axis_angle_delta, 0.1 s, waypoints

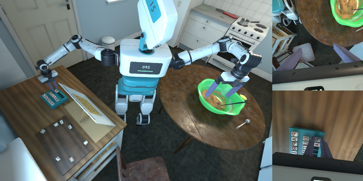R -1 -705 47, 1 1 -100, -73 68 0, 22. L 337 424 430, 0 0 -100, 0 100 0, 128. Base. Camera 805 -179 1003, -64 14 -75, 7 99 12

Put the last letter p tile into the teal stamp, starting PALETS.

right position: 0.0 0.0 0.0; rotation: 0.01 -0.59 0.81 0.4; gripper: 3.2
left position: 0.0 -0.1 -0.1
base: 0.0 0.0 0.0
